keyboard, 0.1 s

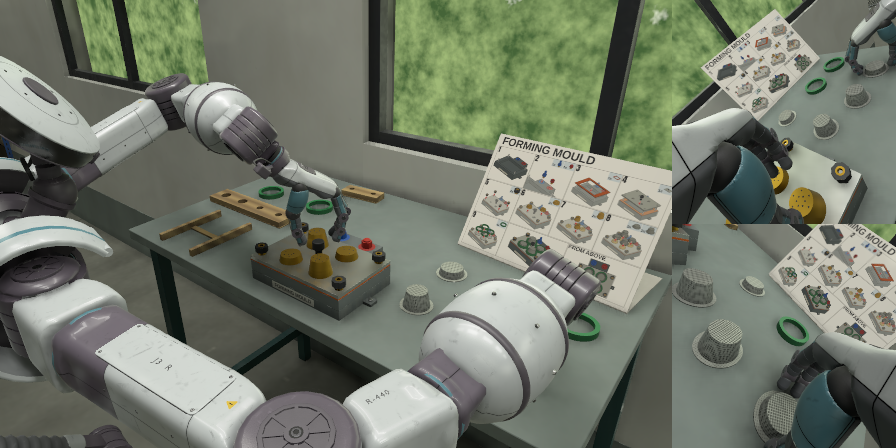R 321 628 730, 0 100 1, 36 -1 93, 64, tips 21 16 153, 34 100 155, 9 100 155. L -51 494 965, 2 100 0, -95 2 -32, 51, tips 21 -22 153, 34 -93 155, 9 -94 155. Base. Camera 1511, -1 44 90, 100 3 0

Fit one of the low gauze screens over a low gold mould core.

R> x3 thumb 0 3 0 index 0 -2 0 middle 0 -2 0 L> x1
